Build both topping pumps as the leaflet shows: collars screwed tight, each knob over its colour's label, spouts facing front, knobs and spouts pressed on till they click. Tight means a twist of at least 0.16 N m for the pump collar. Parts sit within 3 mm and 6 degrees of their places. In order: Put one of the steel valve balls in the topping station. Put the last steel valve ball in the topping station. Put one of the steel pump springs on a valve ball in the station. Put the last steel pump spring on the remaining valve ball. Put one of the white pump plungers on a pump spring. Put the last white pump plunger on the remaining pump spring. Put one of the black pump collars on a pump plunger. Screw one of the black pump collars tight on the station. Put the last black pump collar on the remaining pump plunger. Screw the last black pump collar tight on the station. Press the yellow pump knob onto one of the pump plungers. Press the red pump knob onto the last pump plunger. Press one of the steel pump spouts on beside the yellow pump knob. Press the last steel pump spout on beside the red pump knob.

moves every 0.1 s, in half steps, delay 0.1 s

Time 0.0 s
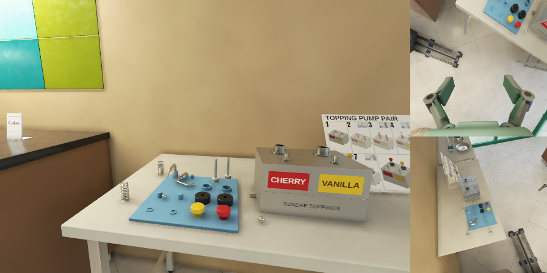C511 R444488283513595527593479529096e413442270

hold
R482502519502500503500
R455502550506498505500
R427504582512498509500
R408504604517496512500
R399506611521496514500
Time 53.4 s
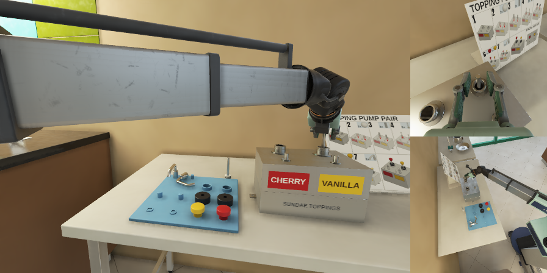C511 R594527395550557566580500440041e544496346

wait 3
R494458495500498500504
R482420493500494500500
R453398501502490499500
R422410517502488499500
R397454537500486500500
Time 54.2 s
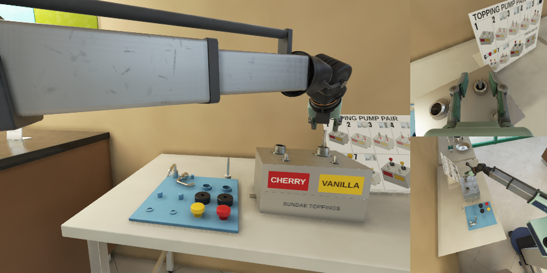C511 R591518394548557567581500442044e542488344

R382498553500486500500
R376536563500486500500
R375554567502484499500
R375564567502484499500
R375566567501484502500
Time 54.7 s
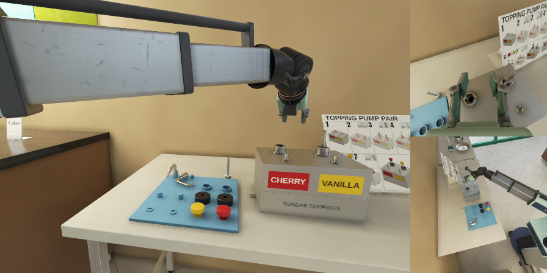C511 R570516404542556571586500449044e525487350

R375568567501486502500
R375568567500486500500
R376568565500484500500
R376570565500484500500
R379574566500484500500
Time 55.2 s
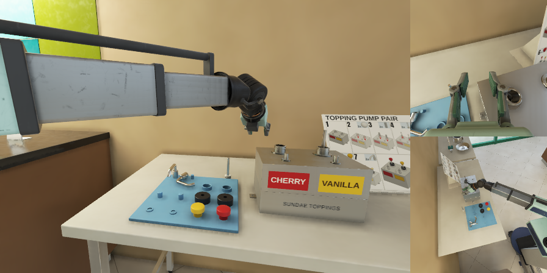C511 R545530417535556575591500458044e506498358

R385580561500486500500
R410584547500488500500
R437580533501490502500
R465558520
R483534508
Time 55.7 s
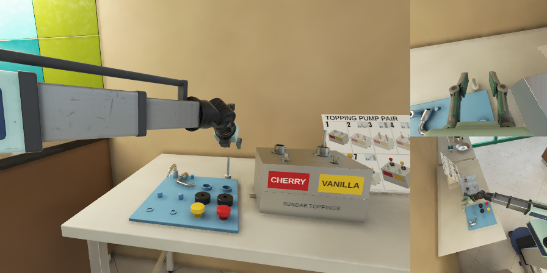C511 R525545428528556578594500466044e492512366

hold
R497506500
hold
hold
hold
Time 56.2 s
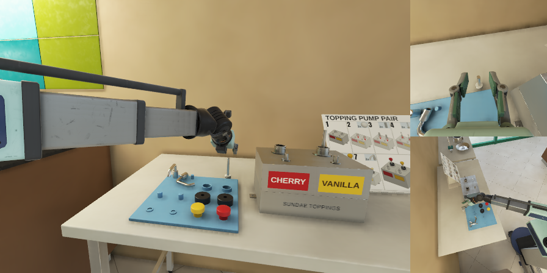C511 R523549429526555579595501468044e490515366

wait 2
R503520508
R504542515500500497500
R506560521
R506564524
R505554519
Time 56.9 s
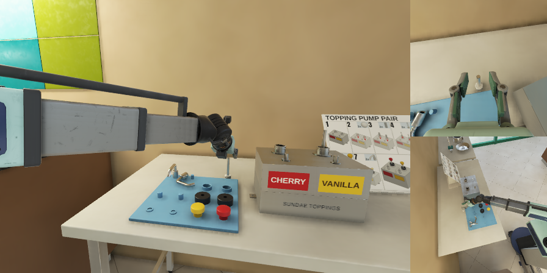C511 R524555431527555579595500468044e491520368

R504542515
R503526510
R501514504
hold
R500502500500500500460
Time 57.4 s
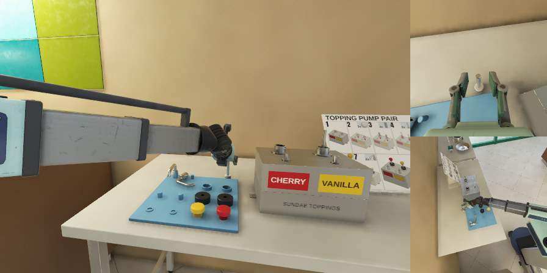C511 R524562433527555579595500468044e492527371

R500500500500500500460
R500500500500500500460
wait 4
R500500500500500500460
R500500500500500500476
hold
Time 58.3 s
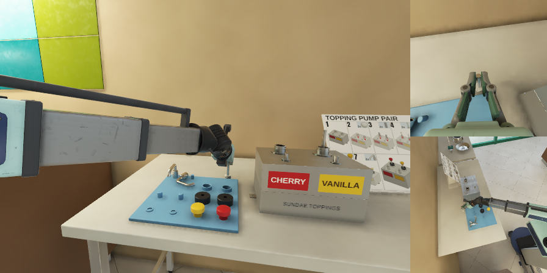C511 R524562433527555579595500468009e492527371

hold
hold
R500468500
R500436500
R498404491500502500500
R497386482500504500500
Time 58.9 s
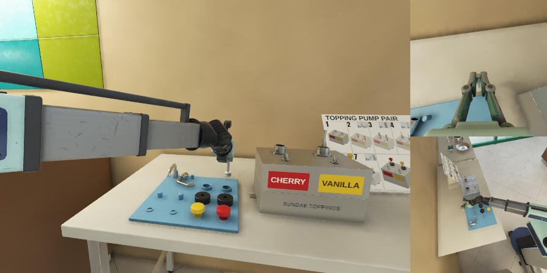C511 R524557433527555579595500468009e492524371

R501376472500508500500
R509370463500512500500
R528374451500514500500
R549384442502514499500
R571404432502514499500
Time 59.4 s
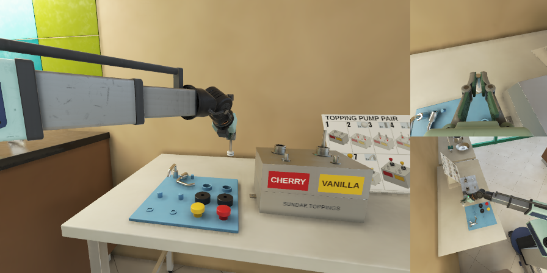C511 R526533427532555577593500462009e490504366

R592424426500514500500
R603440423500514500500
R611452422500514500500
R616460421500514500500
R614466422500514500500
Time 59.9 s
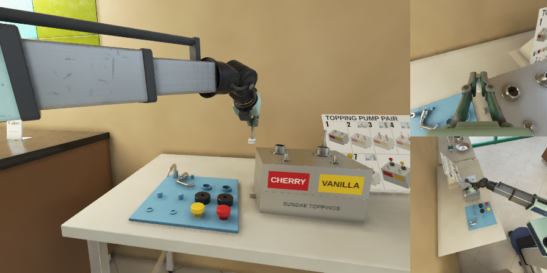C511 R544519412539555574589500454009e501490356

R601478432500512500500
R583492444
R555502463
hold
R511502491500502500500
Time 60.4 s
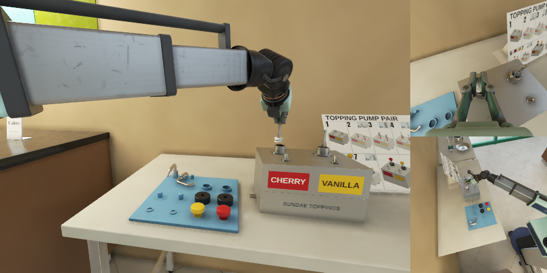C511 R561516401543555571586500449009e516487347

hold
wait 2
R500502500
R499506498
R499512498
R499514498
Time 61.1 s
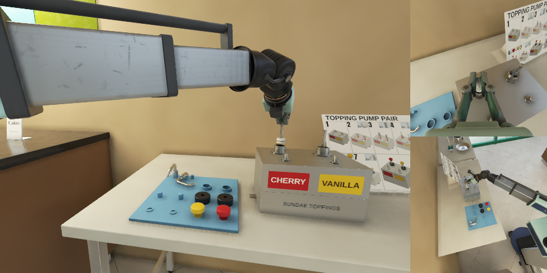C511 R562517400543555571585500448009e517487346

R500516500
R500514500
R498514501
hold
hold
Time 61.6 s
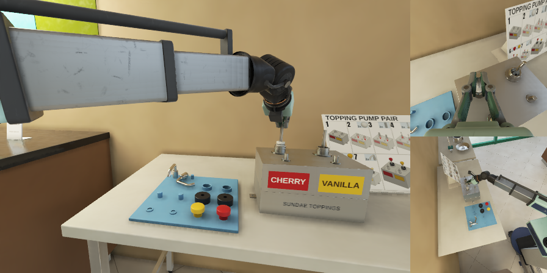C511 R562519400543555571585500448009e516490346

hold
hold
R500512500
R500524500
R500532500
R500534500
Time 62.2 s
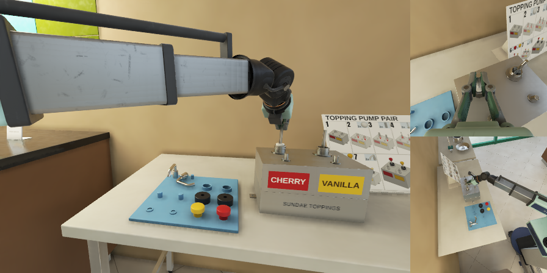C511 R562521400543555571585500448009e516492346

R502528499
R502520499500500500531
hold
R499506498
hold
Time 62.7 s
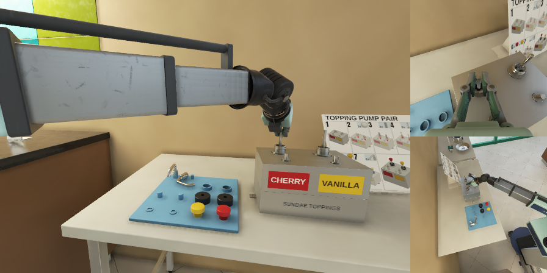C511 R562526400543555571585500448023e516496346

hold
hold
R481484489494482492534
R462470477488462484500
R439474466479438473500
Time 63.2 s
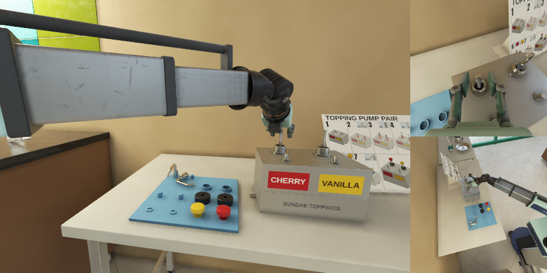C511 R561527400543555572586499449040e516496346

R423490466473418465500
R416508469468404459500
R412522472465398458500
R411530473464396457500
R411534473464394457500
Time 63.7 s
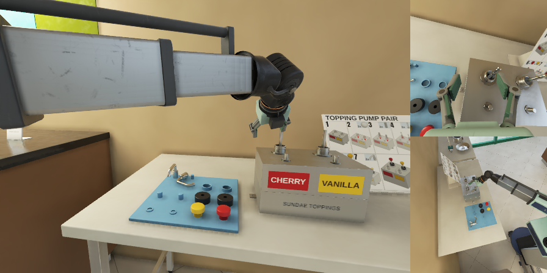C511 R547525394517562576596473500074e516491338

R411538473464394457500
R414540473464394457500
R416546474463394458500
R422552474463394458500
R430560475463396458500
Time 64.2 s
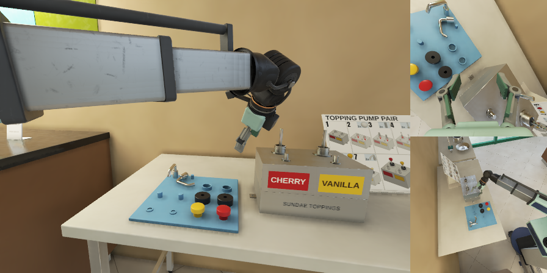C511 R530532389489579560560457567074e516489341

R439568476463396458500
R450576481463396458500
R459582483463396458500
R472588486463396458500
R483590491463398458500
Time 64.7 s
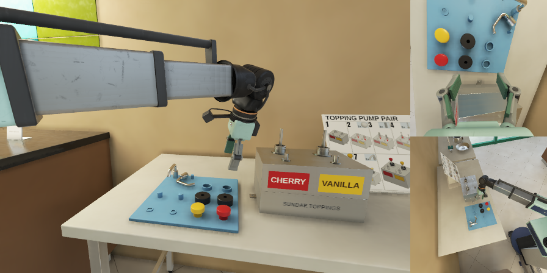C511 R519546385483595527489471595074e508493354

R492586493468410462500
R498580497474428470500
R500556497483454481500
hold
R500512500496490495500
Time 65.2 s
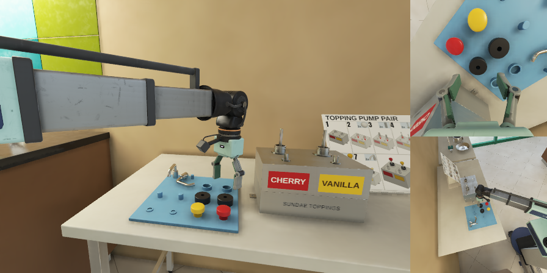C511 R517562383499600502435498576074e499505365

hold
hold
hold
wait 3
R499518498
R499536498
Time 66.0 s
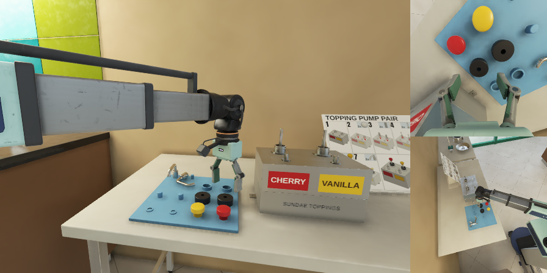C511 R517563383501600500432500573074e498506366

R496552498501500502500
R496556498
R497550500
R499540498
R500524500
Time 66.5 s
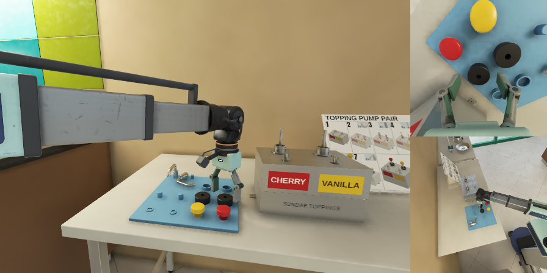C511 R516572383500600500432500573074e498513366

R500512500
hold
R500502500500500500470
hold
hold
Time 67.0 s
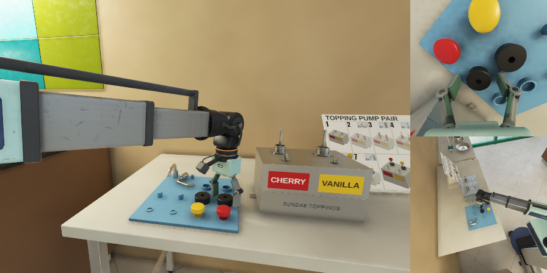C511 R516575383500600500432500573073e498516366

hold
hold
hold
R500470500500500500495
R500436500500496500500
R500400500500482500500
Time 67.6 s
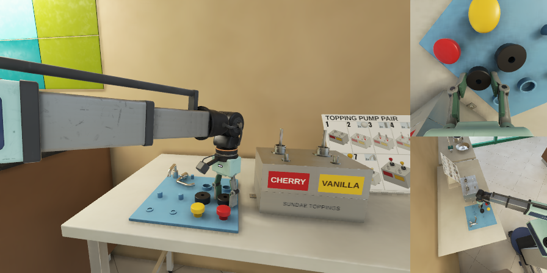C511 R516574383500600500432500573048e498515366

R500380500500464500500
R500366500500440500500
R504358499500420500500
R517356502500408500500
R535358506498402501500
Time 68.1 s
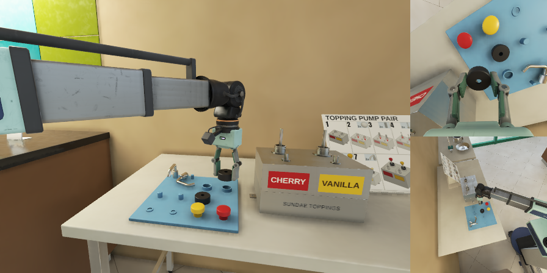C511 R516552383500600501415500552048e498496366

R561370511498400501500
R587386514500400500500
R610408518500400500500
R626428522500400500500
R637444523500400500500
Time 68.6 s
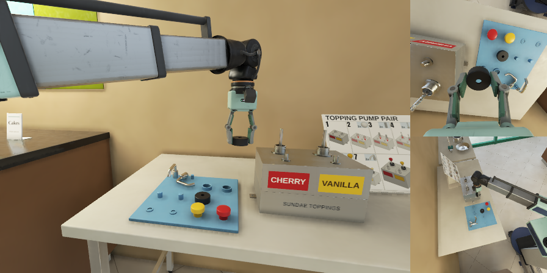C511 R528527385500600500401500489048e510475369

R641450522500398500500
R643454521502398499500
R644456523502398499500
R642456524502400499500
R644458523502400499500
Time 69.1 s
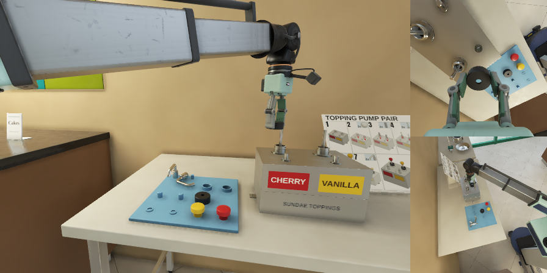C511 R555517389499600500430500429048e536465374

R642460524502400499500
R644466523502400499500
R640490524499400498500
R628518522499402498500
R593550516499418498500
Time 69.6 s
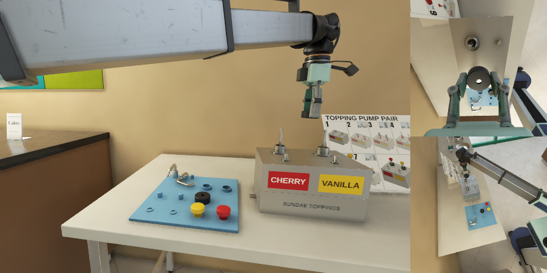C511 R583510394499600500490500401048e563458380

R556566507502438499500
R524554504502462499500
hold
R501514502
R500506500
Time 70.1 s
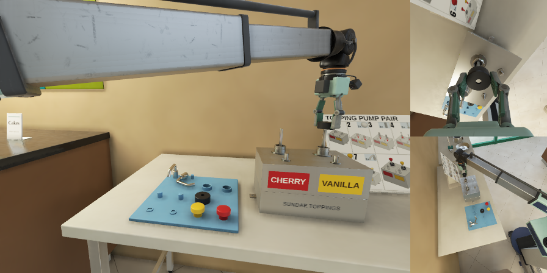C511 R595519396500600500530500405048e574466383

hold
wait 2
R500502500
R499504498
R497508500
R497512500
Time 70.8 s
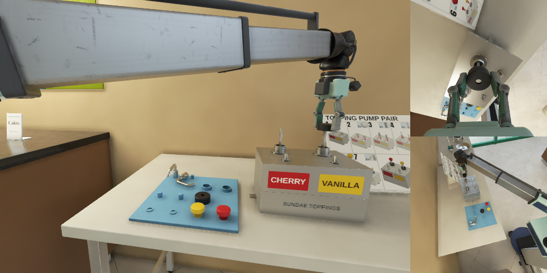C511 R595520396500600500531500405048e574467383

R497512500
R500514500
R500512500
R500514500
R500512500
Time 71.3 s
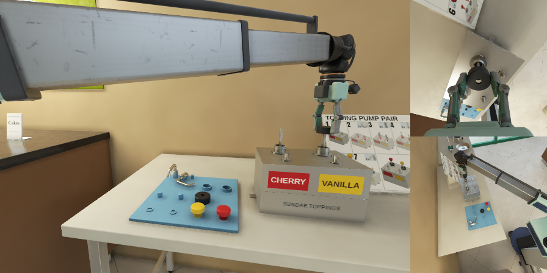C511 R595523396500600500531500405048e574469382

R500514500
hold
R500508500
hold
hold
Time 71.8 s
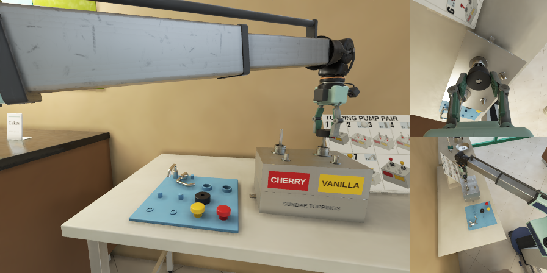C511 R595525396500600500531500405048e574471382

hold
hold
R500516500
R500530500
R500542500
R500544500
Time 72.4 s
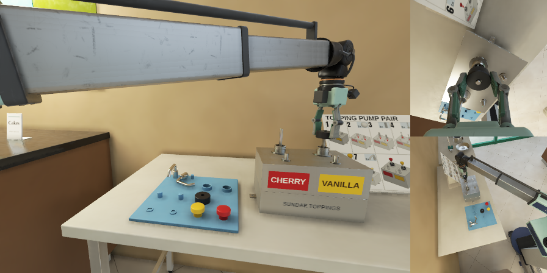C511 R595527396500600500531500405048e574473382

R500538500
R500528500
R500520500
R500516500500508500500
R500512500500546500500
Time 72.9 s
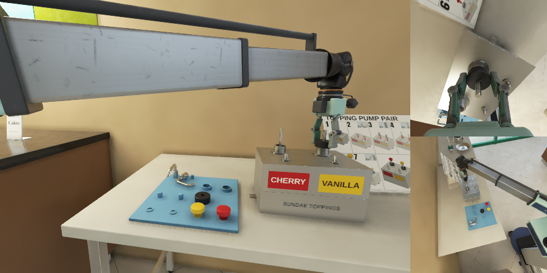C511 R595534396500600500531500405048e574479382

R500506500500590500500
R500502500500624500500
R500502500500642500500
R500502500500650500500
R500502500500652500500
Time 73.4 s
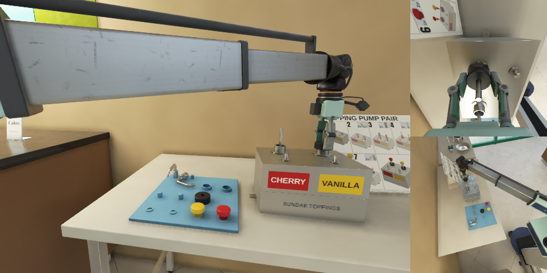C511 R595535396500600500476500403048e574481382

R500502500500652500500
R500502500500652500500
R500502500500654500500
R500502500500654500500
R500502500500654500500
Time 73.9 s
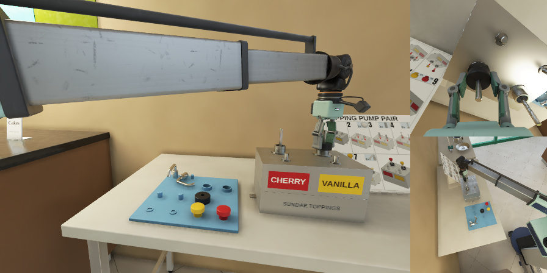C511 R594535396500600500405500470048e574481382

R500502500498654501500
R500502500498652501500
R502502499498652501500
R502502499500652500500
R502502499500654500500
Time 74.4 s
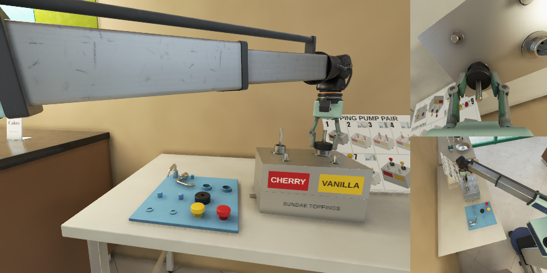C511 R594535396500600500425500566048e574481382

R502502499500654500500
R502502499500654500500
R502502499500654500500
R502502499500654500500
R502502499498654501500
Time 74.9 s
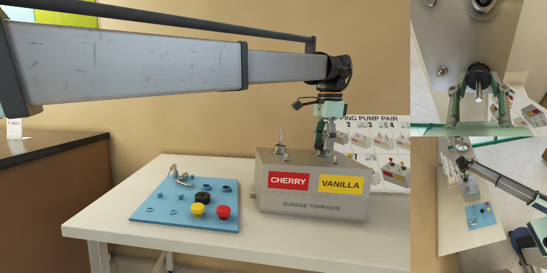C511 R594535396500600500518500598048e574481382

R502502499498654501500
R502502499498652501500
R502502499498652501500
R502502499498652501500
R502502499498654501500
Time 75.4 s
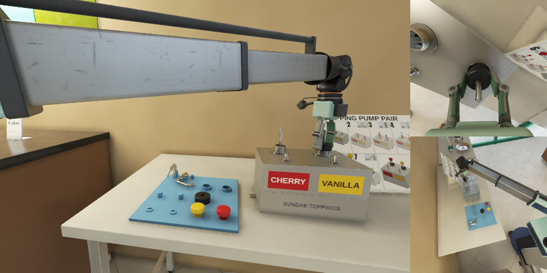C511 R594536396500600501593500536048e574481382

R502502499498654501500
R500502497498646501500
R500502497498608501500
hold
R500502497500528500500
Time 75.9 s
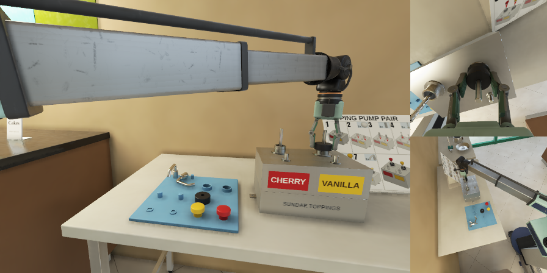C511 R594536396500600500582500443048e574481382

hold
hold
hold
hold
R500500500
hold
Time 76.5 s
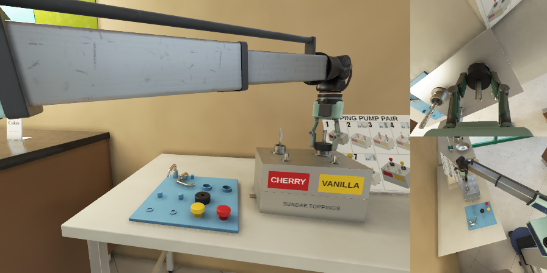C511 R595536396500600500574500433048e574481382

hold
hold
R500500500500500500510
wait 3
R500500500500496500500
R500500500500462500500
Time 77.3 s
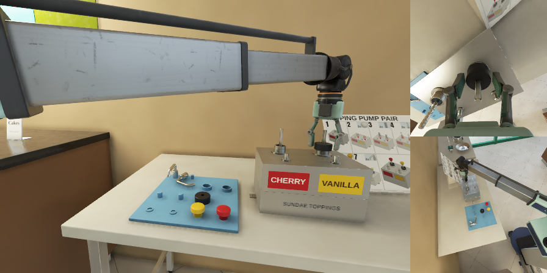C511 R595536396500600500574500433058e574481382

R499502498500418500500
R499502498500380500500
R499502498500360500500
R500500500500352500500
R500500500500348500500
